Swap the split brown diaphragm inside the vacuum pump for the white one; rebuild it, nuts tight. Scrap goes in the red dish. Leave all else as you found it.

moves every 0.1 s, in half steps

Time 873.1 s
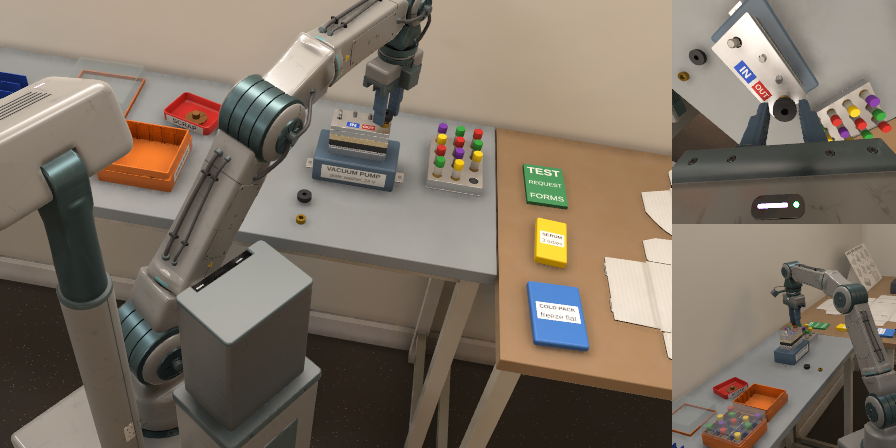C545 R541696524500600500555500583034e490650455

R500500500500376502500
R500500500500376500500
R500500500500386500495
R498500500500428500500
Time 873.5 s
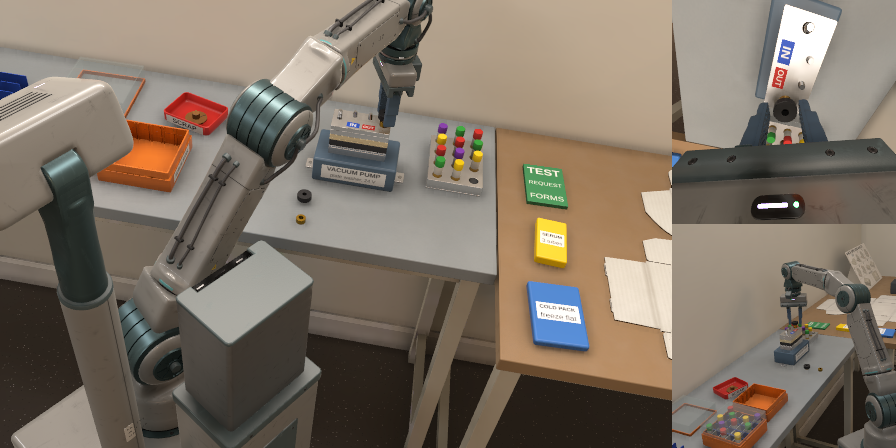C545 R541696524500600500480500598034e492650453

hold
R500500500500496500500
hold
hold
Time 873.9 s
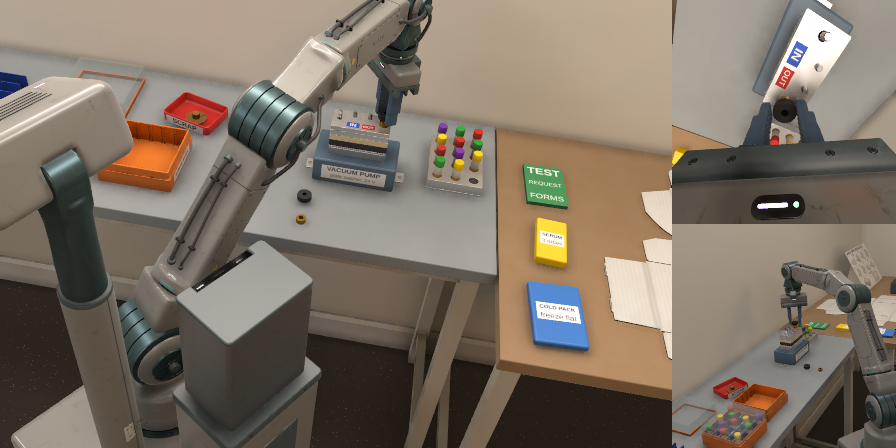C545 R541696524500600500460500591029e492650453

R500498500500550500492
R500498500500600500500e494496503
R502498498500622498500
R502498498500622498500
